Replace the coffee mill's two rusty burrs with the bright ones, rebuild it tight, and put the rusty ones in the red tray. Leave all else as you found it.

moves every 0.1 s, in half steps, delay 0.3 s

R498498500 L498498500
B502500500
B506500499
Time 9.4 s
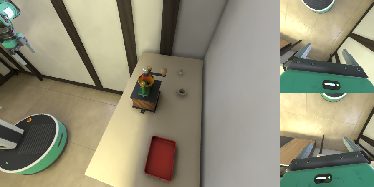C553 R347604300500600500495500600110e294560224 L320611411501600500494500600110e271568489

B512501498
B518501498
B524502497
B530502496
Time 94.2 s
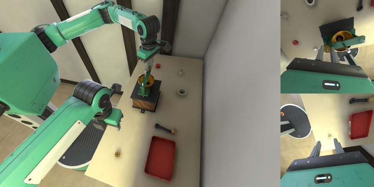C553 R463620299500600501595500470045e414565221 L503615379500600500434500425022e446571452

L500500502500380500500e501492496
L500500502500378500500
L500500502502378500500e499490496
L500500502502378500500
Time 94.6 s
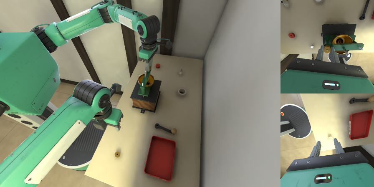C553 R463620299500600501595500470045e414565221 L503615379500600500474500404022e446570452

L500500502502378500500e499490496
L500500502502378500500
L499498504502378500500e499488494
L499498504502378500500
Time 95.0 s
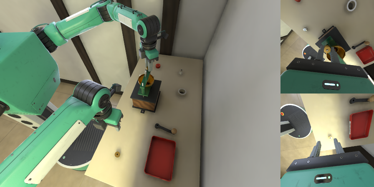C553 R463620299500600501595500470045e414565221 L503614379500600500558500419022e446567452

L499498504502378502500e499486492
L500498502502378502500
L500498502502380500500
L500498502502378500500e499486492
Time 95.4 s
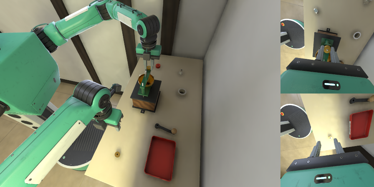C553 R463620299500600501595500470045e414565221 L503614379501600499599499484022e445566453

L500498502502378500500
L499498504502378500500e500482490
L499498504502378500500
L499498504502378500500e497484491
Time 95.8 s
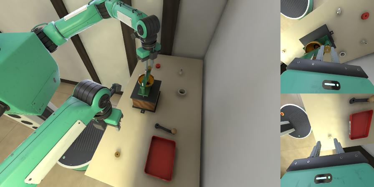C553 R463620299500600501595500470045e414565221 L503614379500600500575500567022e444563452

L499498504502380500500
L499498504502380500500e498482489
L499498504502378500500
L499498504502378500500e498480487
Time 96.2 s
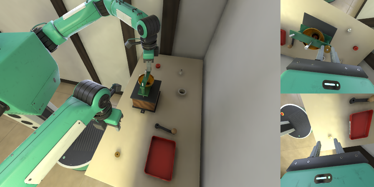C553 R463620299500600501595500470045e414565221 L503614379500600500484500599022e443558451

L499498504502378500500
L499498504502378500500e496476485
L499498504502378502500
L499498504502394502512
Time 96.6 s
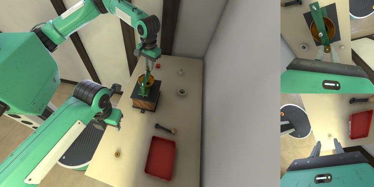C553 R463620299500600501595500470045e414565221 L503614379500600499419501559022e443555450

L499498504502478500500e503500492
L498498502500568500500
L496498501500612500500e508522501
L498498502500622500500
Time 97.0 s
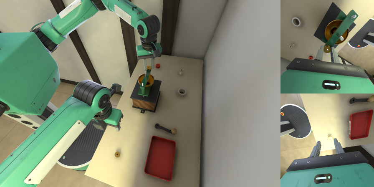C553 R463620299500600501595500470045e414565221 L503614379500600499403500478033e441551449

L498498500500622500500e508522499
L498500502500620500500
L498498500498620500500e508520501
L498498502498622502500
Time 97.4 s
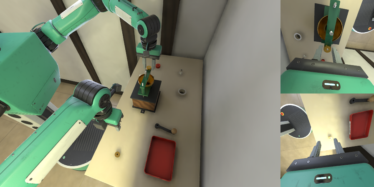C553 R463620299500600501595500470045e413565221 L503614379500600500415500552034e443555450

L498498502500622500500e506518499
L498500502500622500500
L496496499498622500500e507516497
L498498502498620500500
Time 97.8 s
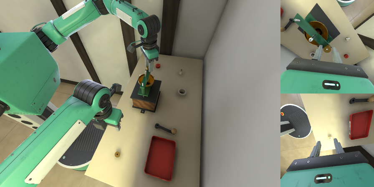C553 R463620299500600501595500470045e413565221 L503614379500600500487500599034e444559451

L498498500498622500500
L498500500500622500500e507518495
L498498502500620498500
L498498500500620500500e505512495
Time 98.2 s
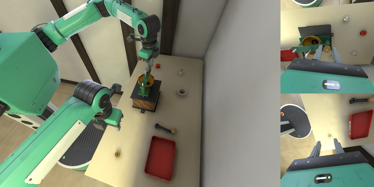C553 R463620299500600501595500470045e413565221 L503614379500600500561500579034e444562452

L498498502500622500500
L498498500498622500500e505514497
L498500502498622500500
L498498502498622500500e505514497
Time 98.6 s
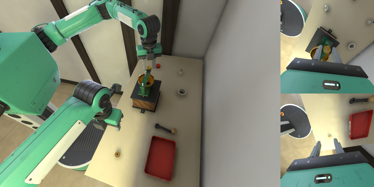C553 R463620299500600501595500470045e413565221 L503614379500600500600500502034e445565452

L498498502498622500500
L498498500500620500500e503512496
L496500499500620500500
L498498500498622500500e502512498
